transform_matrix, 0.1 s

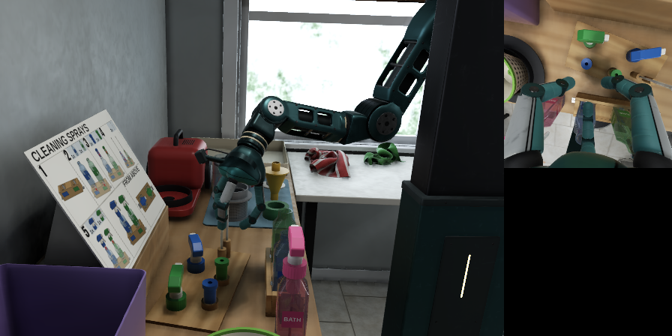R -94 492 210, -7 24 -97, 90 -40 -17, 48, tips 0 -32 152, 28 16 153, -28 16 152. Base. Camera -972 504 602, 95 -6 -30, -5 -100 3
matrix: 0.432 0.899 -0.074 -0.094 0.883 -0.405 0.238 0.492 0.184 -0.168 -0.968 0.210; gripper: 0.048; thumb: 0.000 -0.032 0.152; index: 0.028 0.016 0.153; middle: -0.028 0.016 0.152
base: 0.000 0.000 0.000

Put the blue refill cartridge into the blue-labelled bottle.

matrix: 0.549 0.833 -0.072 -0.105 0.824 -0.524 0.216 0.516 0.142 -0.178 -0.974 0.184; index: 0.028 0.016 0.152; middle: -0.027 0.016 0.152
base: 0.000 0.000 -0.001
